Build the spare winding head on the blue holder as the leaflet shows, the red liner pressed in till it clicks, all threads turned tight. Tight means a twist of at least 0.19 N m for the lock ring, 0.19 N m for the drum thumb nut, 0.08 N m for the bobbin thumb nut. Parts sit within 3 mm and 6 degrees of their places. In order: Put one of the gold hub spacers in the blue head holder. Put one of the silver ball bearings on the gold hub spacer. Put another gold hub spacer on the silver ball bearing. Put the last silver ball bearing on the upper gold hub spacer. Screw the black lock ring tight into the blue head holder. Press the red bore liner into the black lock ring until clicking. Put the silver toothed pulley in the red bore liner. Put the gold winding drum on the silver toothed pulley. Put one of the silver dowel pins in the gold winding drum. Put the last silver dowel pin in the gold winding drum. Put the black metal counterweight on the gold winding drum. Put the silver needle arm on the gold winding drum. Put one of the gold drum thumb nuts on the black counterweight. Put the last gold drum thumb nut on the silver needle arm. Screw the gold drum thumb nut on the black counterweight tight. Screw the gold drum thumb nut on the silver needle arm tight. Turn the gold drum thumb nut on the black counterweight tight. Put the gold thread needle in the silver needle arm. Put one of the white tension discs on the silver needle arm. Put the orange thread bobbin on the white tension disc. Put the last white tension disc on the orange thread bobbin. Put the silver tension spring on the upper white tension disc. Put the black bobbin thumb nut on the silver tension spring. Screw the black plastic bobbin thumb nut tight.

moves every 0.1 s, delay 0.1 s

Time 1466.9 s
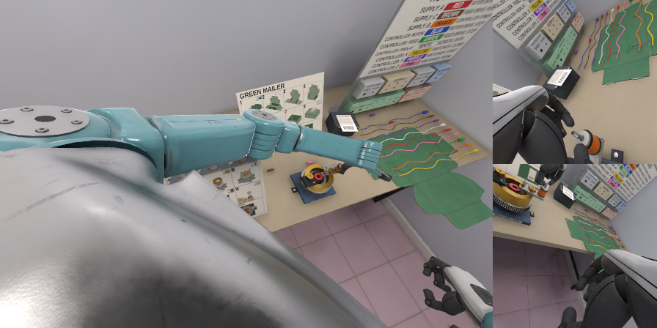C558 R612625238500600500547500588016t516525607i517569607m506543574e609545151 L593630330503600501452502412017t517476606i517431607m506457574e507567312 E539558

L495473514500505500500t500497500i500501500
L492472524500509501500t500497499i500502499m500500499
L489472534500512501500t500498500i500502500m500499500e480482530
L487471542500515500500i500501500m500499500
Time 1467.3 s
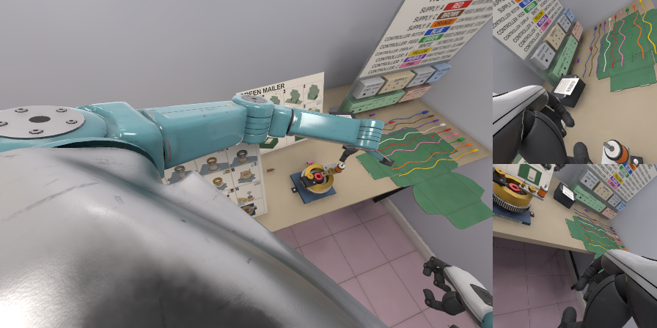C558 R612625238500600500547500588016t516525607i517569607m506543574e609545151 L590618339503600501442502418014t517474606i517432607m506456574e501561323 E539558

L485471546500517500500t500498500i500502500m500500499
L484471547500518501500t500499500i500500501m500501500
L480475543500518501500i500502500
L474481537500518500500t500499500m500500501
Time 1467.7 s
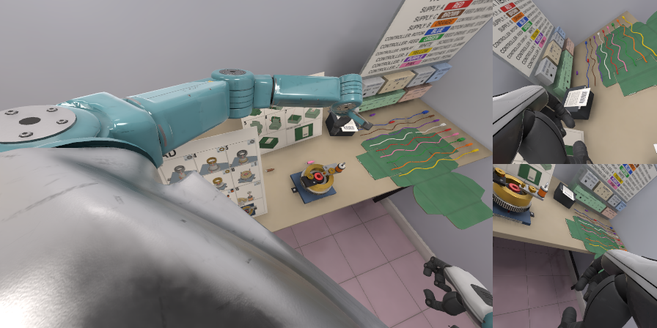C558 R612625238500600500547500588016t516525607i517569607m506543574e609544151 L583606358502600500424502436013t517472606i517433608m506457574e491554333 E539558

L464489527500519500500
L455496517500520501500i500501500e452497519
L448502509500521501500t500499500i500502500e446499516
L444506505500521500500t501500500i500500501e443501512
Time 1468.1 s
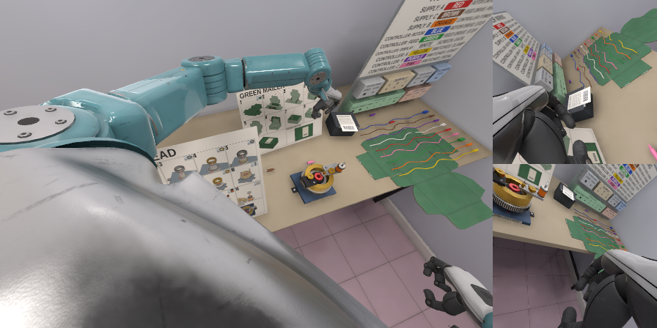C558 R612625238500600500547500588016t516525607i517569607m506543574e609545151 L565604367502600501408502460011t517471606i517435607m506457574e472553341 E539558

L442509503500521500500
L442510502500520501500t500501500i500499500
L442509501500521501500
L442509501500521501500
